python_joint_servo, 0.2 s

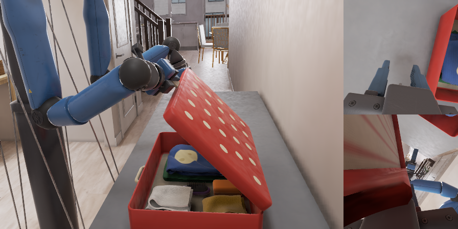R joints 11 -2 121 77 -99 72, 426 -63 375, 15 95 -27, -71 -9 -70, 13. L joints 25 -10 128 5 -101 -15, 393 339 217, 31 4 -95, 14 -99 0, 44. Torso joints 810. Base. Camera 659 -940 574, -25 91 -32, 97 25 -4
right.servo_j([0.186, -0.031, 2.117, 1.348, -1.733, 1.256])
right.gripper.move(0.013)
left.servo_j([0.439, -0.175, 2.240, 0.096, -1.757, -0.265])
left.gripper.move(0.044)
torso.move(0.810)
base.move(0.000, 0.000, 0.000)

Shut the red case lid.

right.servo_j([0.208, -0.135, 2.126, 1.350, -1.710, 1.066])
right.gripper.move(0.010)
left.servo_j([0.441, -0.173, 2.236, 0.097, -1.756, -0.266])
